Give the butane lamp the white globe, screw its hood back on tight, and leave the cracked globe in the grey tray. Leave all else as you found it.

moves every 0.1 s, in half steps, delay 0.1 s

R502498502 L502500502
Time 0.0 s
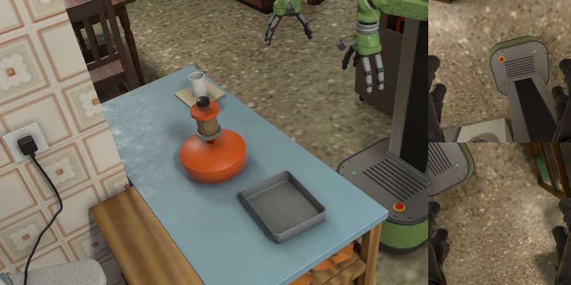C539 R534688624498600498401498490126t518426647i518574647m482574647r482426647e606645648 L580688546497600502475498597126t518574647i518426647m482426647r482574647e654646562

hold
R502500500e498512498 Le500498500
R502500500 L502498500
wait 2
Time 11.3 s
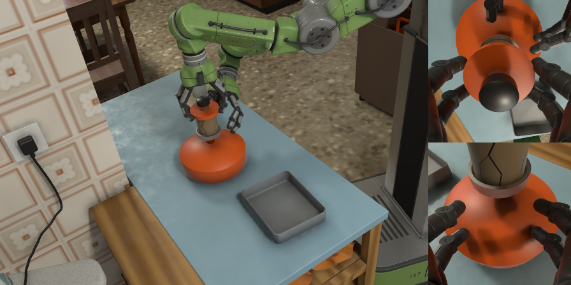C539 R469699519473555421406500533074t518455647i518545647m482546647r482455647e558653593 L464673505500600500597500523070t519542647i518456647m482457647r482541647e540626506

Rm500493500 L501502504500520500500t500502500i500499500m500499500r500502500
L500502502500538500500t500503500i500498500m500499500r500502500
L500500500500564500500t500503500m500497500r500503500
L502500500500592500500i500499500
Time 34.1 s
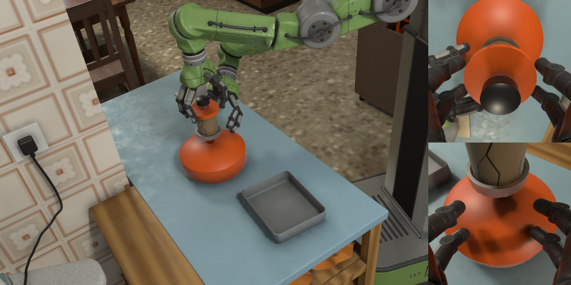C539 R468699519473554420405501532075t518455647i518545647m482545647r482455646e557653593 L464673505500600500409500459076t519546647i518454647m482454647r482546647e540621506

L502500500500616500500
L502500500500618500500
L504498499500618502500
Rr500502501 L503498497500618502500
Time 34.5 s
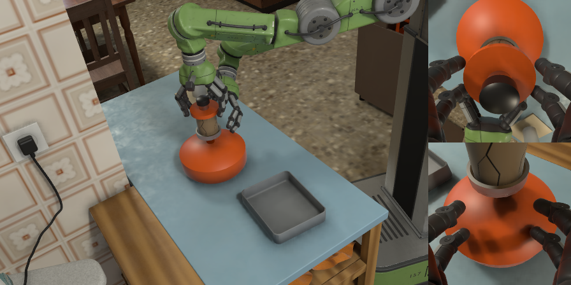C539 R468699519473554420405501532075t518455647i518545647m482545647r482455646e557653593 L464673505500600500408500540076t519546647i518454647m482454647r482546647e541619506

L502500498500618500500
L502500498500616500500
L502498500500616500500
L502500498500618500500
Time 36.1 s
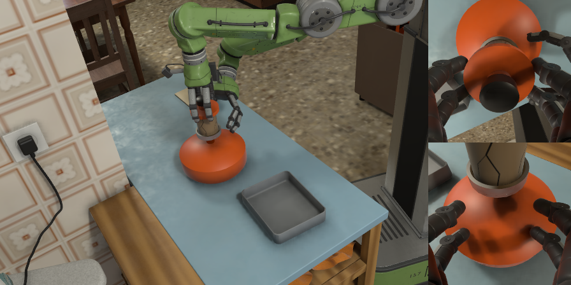C539 R468699519473554421405501532075t518455647i518545647m482545647r482454647e557653593 L464673505500600500486500599067t519542647i518458647m482459647r482542647e541616506

L502496500500382500500i500517498m500516498r500484498
L502496500500382500500i500516498
L502496498502382500500
L502496498502382500500
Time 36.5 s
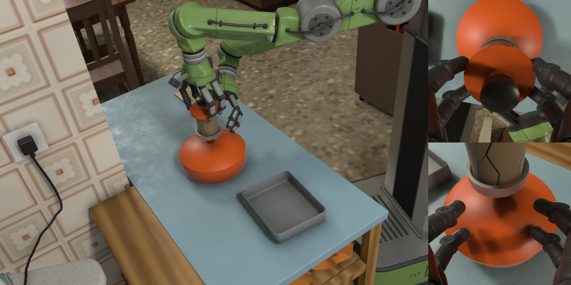C539 R468699519473555420405501532075t518455647i518545647m482545647r482454647e557653593 L464673505500600500417500556066t519541646i518459646m482460646r482541647e541619506

L502496498500382500500
L502496498500382500500
L503496497500382500500
L503496497500384500500
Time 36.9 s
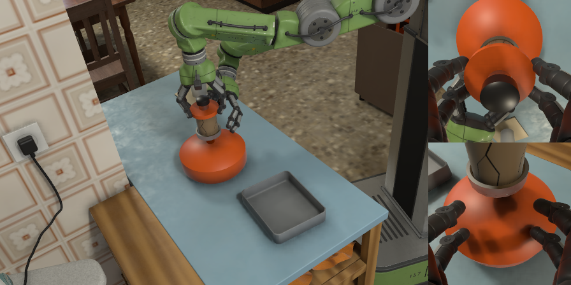C539 R468699519473554420405501532075t518455647i518545647m482545647r482454647e557653593 L464673505500600500403500475066t519541646i518459646m482460646r482541647e541622506

Rr500503501 L504496499500384500500
L503494497500382500500
L503494497502382500500
L503494497502382500500
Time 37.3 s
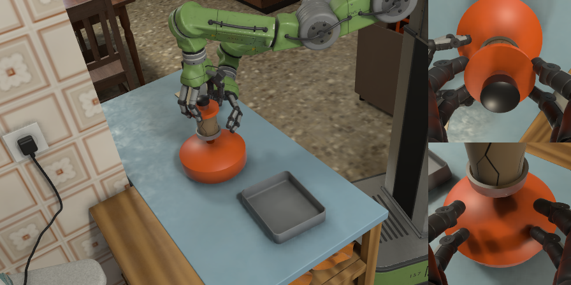C539 R468699519473554420405501532075t518455647i518545647m482545647r482454647e557653593 L464673505500600500453500412066t519541646i518459646m482460646r482541647e540623506

L504494499502382500500
L504494499500382500500
L504494499500382500500
L504494499502382500500
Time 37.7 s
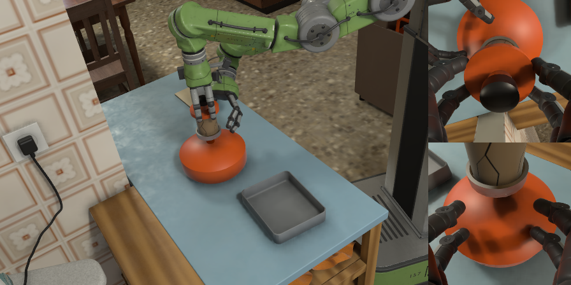C539 R468699519474555420405501532075t518455647i518545647m482545647r482454647e557653593 L464673505500600500534500406066t519541646i518459647m482459646r482541647e540625506

L504494499502382500500
L504494499502382500500
Rr500504501 L504494499500384500500
L504494499500382500500
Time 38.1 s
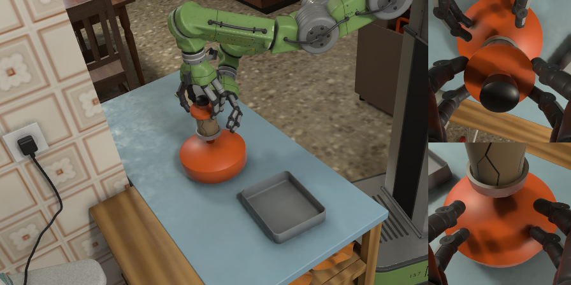C539 R468699519474555420405501532075t518455647i518545647m482545647r482454647e557653593 L464672505500600500593500463066t519541646i518459647m482459646r482541647e540625506

L502498500500382500500
Rr500503500 L502500500502382500500
L502498498502390500500
L502498498500430500500
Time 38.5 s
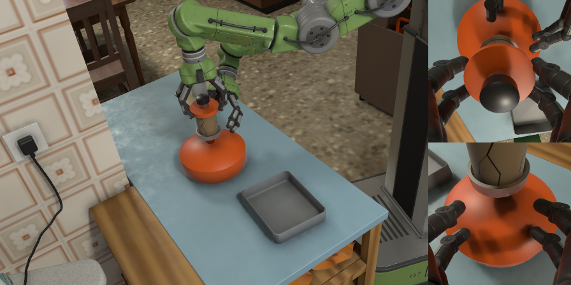C539 R468699519473554420405501532075t518455647i518545647m482545647r482455647e557653593 L464672505500600500590500544066t519541646i518459647m482459646r482541647e539625506

L502498500500472500500
Rr500503501 L504500499
hold
hold
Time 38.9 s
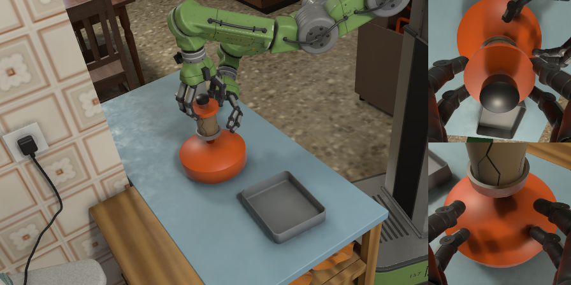C539 R468699519473554420405501532075t518455647i518545647m482545647r482455646e557653593 L464672505500600500578500562066t519541646i518459647m482459646r482541647e539626506

hold
L502476500
L503456495
L508446472500494500500
